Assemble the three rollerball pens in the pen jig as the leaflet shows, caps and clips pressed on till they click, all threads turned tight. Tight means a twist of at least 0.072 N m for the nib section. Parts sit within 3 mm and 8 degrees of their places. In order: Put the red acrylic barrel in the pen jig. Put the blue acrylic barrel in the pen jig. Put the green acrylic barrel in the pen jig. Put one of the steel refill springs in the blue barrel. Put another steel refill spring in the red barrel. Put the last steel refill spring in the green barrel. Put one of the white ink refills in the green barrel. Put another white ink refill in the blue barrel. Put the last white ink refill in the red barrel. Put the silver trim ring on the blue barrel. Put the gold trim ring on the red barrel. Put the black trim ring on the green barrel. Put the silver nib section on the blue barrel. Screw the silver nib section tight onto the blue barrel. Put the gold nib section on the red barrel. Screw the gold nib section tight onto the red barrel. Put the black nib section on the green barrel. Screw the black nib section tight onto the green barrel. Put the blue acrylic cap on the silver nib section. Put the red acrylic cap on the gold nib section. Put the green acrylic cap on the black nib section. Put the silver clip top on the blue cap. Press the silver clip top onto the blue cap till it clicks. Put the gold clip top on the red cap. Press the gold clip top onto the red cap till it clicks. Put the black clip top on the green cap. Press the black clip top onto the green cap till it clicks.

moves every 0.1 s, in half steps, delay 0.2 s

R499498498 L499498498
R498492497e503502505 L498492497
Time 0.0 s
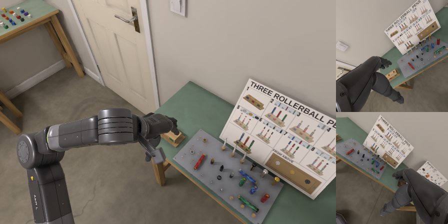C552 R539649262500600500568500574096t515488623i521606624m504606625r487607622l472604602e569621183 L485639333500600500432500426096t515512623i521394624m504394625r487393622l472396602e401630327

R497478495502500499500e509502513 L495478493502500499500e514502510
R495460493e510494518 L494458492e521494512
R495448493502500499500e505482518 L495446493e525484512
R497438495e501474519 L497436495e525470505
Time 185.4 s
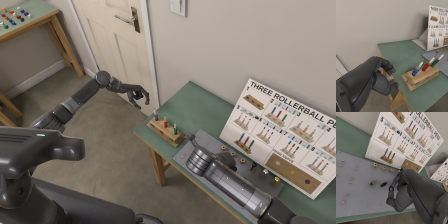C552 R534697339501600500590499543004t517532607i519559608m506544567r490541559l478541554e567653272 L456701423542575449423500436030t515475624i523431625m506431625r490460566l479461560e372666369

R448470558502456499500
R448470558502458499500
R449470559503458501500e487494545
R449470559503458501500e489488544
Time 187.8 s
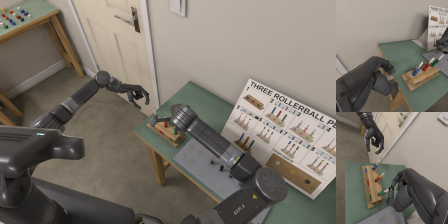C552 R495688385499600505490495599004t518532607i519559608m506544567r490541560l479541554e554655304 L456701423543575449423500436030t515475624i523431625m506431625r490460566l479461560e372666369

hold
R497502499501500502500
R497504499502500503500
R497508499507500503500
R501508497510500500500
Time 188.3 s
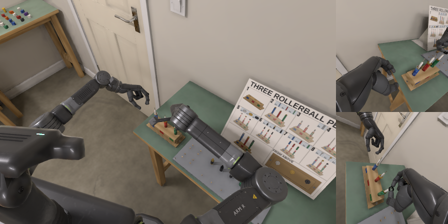C552 R495688385499600506490494599004t518532607i519559608m506544567r490541560l479541554e554655304 L456701423543575449423500436030t515475624i523431625m506431625r490460566l479461560e372666369

R499516496516500501500
R501520494523500501500
R498524494526500502500
R501522494526500502500
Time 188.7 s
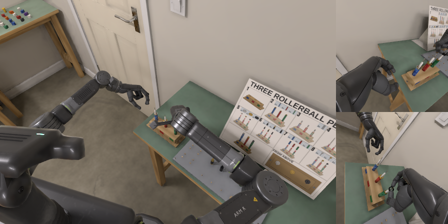C552 R495690386498599512490488599004t518532607i519559608m506544567r490541560l479541554e555658301 L456701423543575449423500436030t515475624i523431625m506431625r490460566l479461560e372666369

R499518496521498502500
R499512496514498503500
R499508498508500502500
R499504498
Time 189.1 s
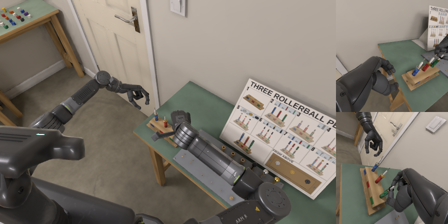C552 R495695385496596527490473596004t518532607i519559608m506544567r490541560l479541554e557663294 L456701423543575449423500436030t515475624i523431625m506431625r490460566l479461560e372666369

R498502501
R498500501499500498500
R498500504494500499500
R498500504487500499500
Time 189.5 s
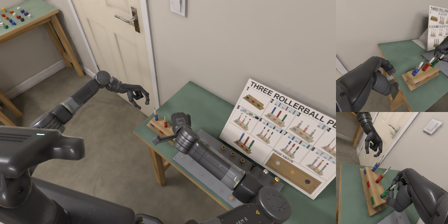C552 R495696386495595531490469595004t518532607i519559608m506544567r490541560l479541554e557665293 L456701423543575449423500436030t515475624i523431625m506431625r490460566l479461560e372666369

R498498504474500498500
R499500503466500497500
R498500501461500496500
R500502500463500496500
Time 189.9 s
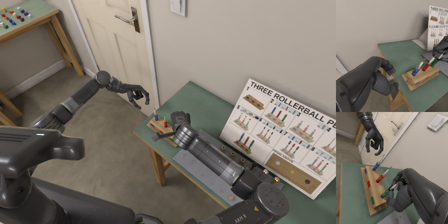C552 R495697386496597523490477597004t518532607i519559608m506544567r490541560l479541554e556663296 L456701423542575449423500436030t515475624i523431625m506431625r490460566l479461560e372666369

R499500498474500498500
R501502497487500499500
hold
R501498497499500498500
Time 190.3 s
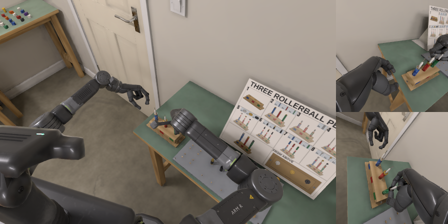C552 R495698386499600500490500599004t518532607i519559608m506544567r490541560l479541554e553659304 L456701423543575449423500436030t515475624i523431625m506431625r490460566l479461560e372666369

R499498498
hold
hold
hold
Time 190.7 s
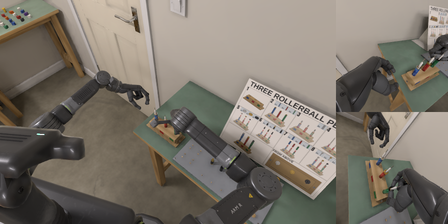C552 R495698386499600498490502599004t518532607i519559608m506544567r490541560l479541554e552659305 L456701423543575449423500436030t515475624i523431625m506431625r490460566l479461560e372666369

R499498498500502500500i500498500r500500501
R499498498500506500500t500501500i500499500r500500501
R499498498500508500500t500499500i500501500r500500499
R499496498500506500500t500498500r500500499
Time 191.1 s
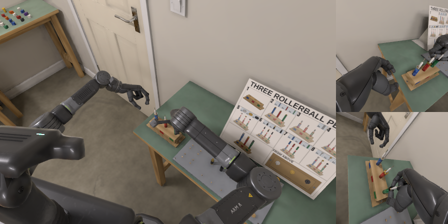C552 R495698386499600498491502600004t518532607i519559608m506544567r490541560l479541554e552659305 L456701423543575449423500436030t515475624i523431625m506431625r490460566l479461560e372666369

R499488498t500497501i500502500
R501476497t500496500i500505500m500500501r500500501l500500501
R501460497500496500500t500495501i499507500m500500504r500499503l500500502e506476505
R499448498500494500500t500497499m500500505r500499505
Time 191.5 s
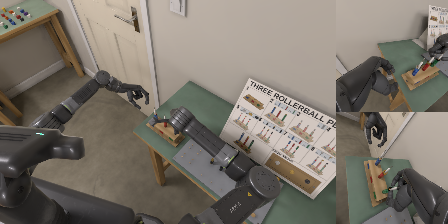C552 R495697386499600497494502600007t518530607i519561608m506544567r490541560l479541554e552659306 L456701423543575449423500436030t515475624i523431625m506431625r490460566l479461560e372666369

R499440498500494500500m500500505
R499440498500494500500l500500502
R499450498m500500502r500500502
R499464498
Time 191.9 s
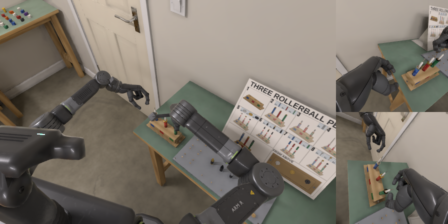C552 R495687386499600497491502600014t518526606i518567608m506544573r490540564l478541557e553654307 L456701423543575449423500436030t515475624i523431625m506431625r490460566l479461560e372666369

R499480498l500499501
hold
hold
Rl501499501
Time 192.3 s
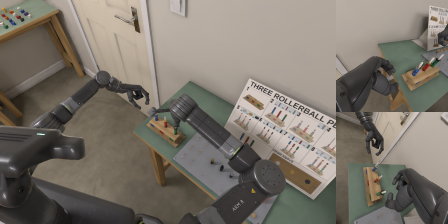C552 R495681386499600497490502599014t518526606i518567608m506544574r490540566l478540558e553651308 L456701423543575449423500436030t515475624i523431625m506431625r490460566l479461560e372666369

hold
Rt500500501i499501502m500500501
Rt500494509i499509511m499501512
Rt502480517i501523517m499510532
Rt498469516i505532513m499539547
Rt498470508i504524505m500559537
Ri503512500m501552518
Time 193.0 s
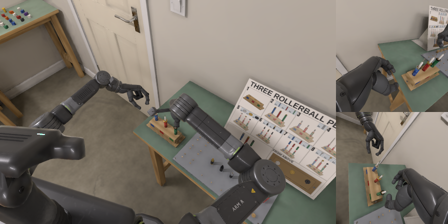C552 R495682386499600497490503599027t518519616i517578620m505544588r490540566l479539559e553651308 L456701423543575449423500436030t515475624i523431625m506431625r490460566l479461560e372666369

Rt498491498i503506499m501528502
Rm501510499
hold
hold
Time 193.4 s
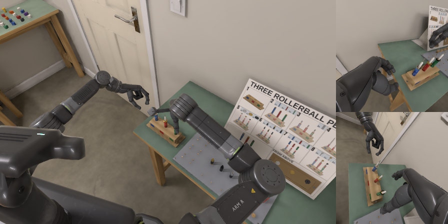C552 R495682386499600497490503599096t516490624i522604625m506603625r490540566l479539559e553651308 L456701423543575449423500436030t515475624i523431625m506431625r490460566l479461560e372666369

R505486494500498500500t500505501i500495501m500493500 L499498496499494498500
R511476488500496500500t500511501i500489501m500487500 L500498493498488497500
R523478477503494501500t500512501i500488500m500487500 L500500486495480493500
R529492468503492501500t500513500i501489500m500487500 L502498479494472492500
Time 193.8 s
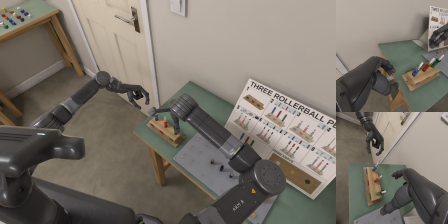C552 R495680385499600497489503599096t515491624i523602625m506603625r490540566l479539559e553651308 L456701423544574449425500434030t515475624i523431625m506431625r490460566l479461560e372666369

R537504462500492500500t500512500i501488500m500487500 L503498476493466490500
R536508463500492500500t500513500i500487500m500488500 L503498476492462488500
R536508463500492500500t500514500i500488500m500488500 L503500476492462488500
R537508465500492500500t500512500i500488500m500488500 L502500474492462488500
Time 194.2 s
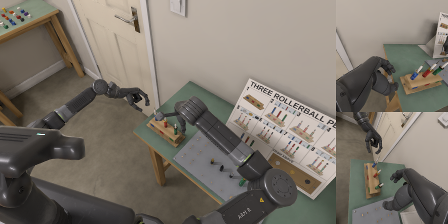C552 R501679379499600498484502599064t515507624i524586625m506585625r490540566l479539559e558650301 L457701420557570456438501421030t515476624i523431625m506431625r490460566l479461560e363671365

R537508462500492500500t500510500i500488500m500488500 L505498475492462488500
R538508464500492500500t500509500i500493500m500494500 L504500473494462487500
R537508462500492500500t500507500i500495500m500496500e520488445 L505500472495462486500
R536508463500492500500t500503500i500497500m500497500 L507500471497462485500
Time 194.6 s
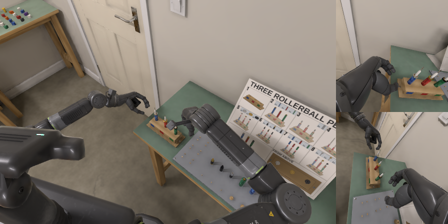C552 R508681373499600498479501598035t515521624i524571625m506571625r490540566l479539559e562650291 L458701416571563469460500408030t515476624i523431625m506431625r490460566l479461560e353674360

R536506463500492500500t500499500i500499500m500499500 L507500471497462485500
R536508463500492500500t500504499i500497499m500497499r500500499l500500499 L508500473497462485500
R538508464500492500500t500502500i500499500m500499500r500501500l500501500 L505498475497462485500e523580438
R537508465502492499500t500503500i500498500r500500499l500501500 L506498474497460485500e534582433
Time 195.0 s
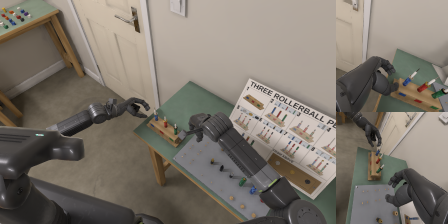C552 R516683366499600498473501596028t515525624i524568625m506568625r490540566l479539559e566648281 L460701411583555487484501401030t515476624i523431625m506431625r490460566l479461560e349680353

R536508463500492500500t501506499i499497500m500498500r500500497l500500498 L506500474500460486500e546582425
R536508463500492500500t500499500i500501500m500500501r500499500l500499500 L506500474503460486500
R536506463500492500500r500500501 L507500475505462487500
R536508463500492500500m500501500 L508500473505462487500
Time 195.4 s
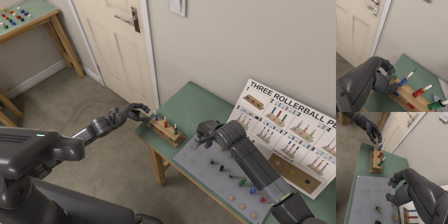C552 R523685359500600499468501595020t516530624i523565625m506566625r490540564l479539558e568646270 L462700407588547509510500400030t515476624i523431625m506431625r490460566l479461560e355696340

R534508465500492500500 L509502474504462488500
R537508465500492500500 L510502476504460488500e576544416
R537508465502492499500 L515502480504462488500e571530434
R536506463500492500500 L520500484504466488500e563518454
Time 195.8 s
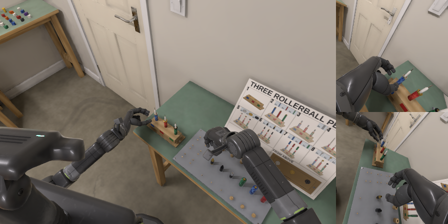C552 R530687353500600499463501593025t515527624i524567625m506566625r490540566l478539559e569643260 L463700403586538532535501406030t515476624i523431625m506431625r490460566l479461560e368709323

R532508466500492500500 L528500498503476491500e551506487
R535508466500492500500 L534500508504486495500e537496518
R535510466500492500500 L531500517502494499500e524490535
R535508466500492500500 L523498516e514490531
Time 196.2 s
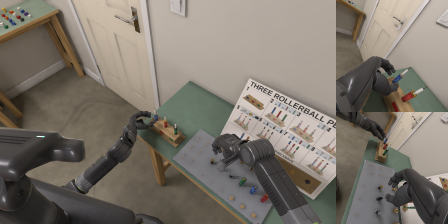C552 R538689346500600500458500591025t515527624i524567625m506566625r490540566l478539559e569639251 L467700402581531550553500415030t515476624i523431625m506431625r490460566l479461560e380713314

R533512467500492500500 L512498511e508492519
R532518469500492500500 Le504496509
R527528472499492498500
R520536479499492498500
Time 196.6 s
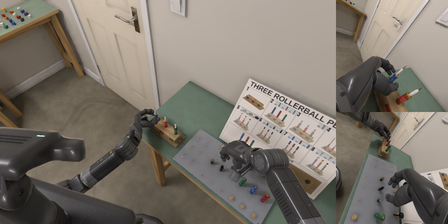C552 R545691339500600500453500588025t515527624i524567625m506566625r490540566l478539559e568635244 L471700405580531551554500416030t515476624i523431625m506431625r490460566l479461560e383711320

R509546489500494500500
R504552495500496500500
R499554498
R498550501
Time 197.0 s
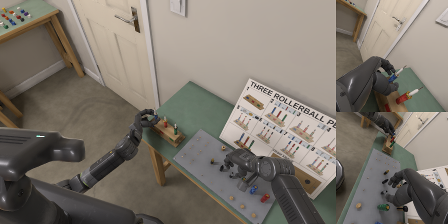C552 R548699336500600500449500586025t515527624i524567625m506566625r490540566l478539559e567633241 L471700404580531551554500416030t515476624i523431625m506431625r490460566l479461560e383711320

R498540501
R498528501
R499514498
R497504499
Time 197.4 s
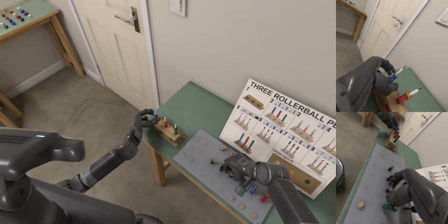C552 R548708336500600500449500586025t515527624i524567625m506566625r490540566l478539559e568636243 L471700404580531551554500416030t515476624i523431625m506431625r490460566l479461560e383711320

hold
hold
hold
hold
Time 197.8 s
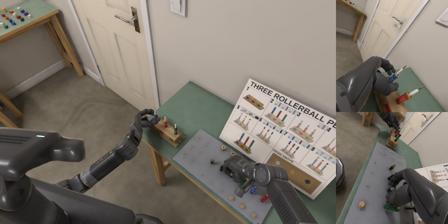C552 R548710335500600500449500586025t515527624i524567625m506566625r490540566l478539559e568636244 L471700404580531551554500416030t515476624i523431625m506431625r490460566l479461560e383711320

hold
R498496504 L498500501
hold
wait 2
Rt500503500i500498500m500498500 Lt500498500i500502500m500502500e497498507
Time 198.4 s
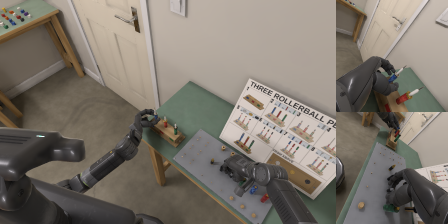C552 R548710336500600500449500586025t515527624i524567625m506566625r490540566l478539559e568637244 L471700405580531551554500416030t515476624i523431625m506431625r490460566l479461560e383711320

Rt500505500i500495500m500496500 L498498501501498497500t500496500i500504500m500504500e495496511
Rm500496500
Rt500504500i500495500m500496500 Lt500497500i500504500m500504500
Rt500504500i500495500m500496500 Lt500497500i500504500m500504500
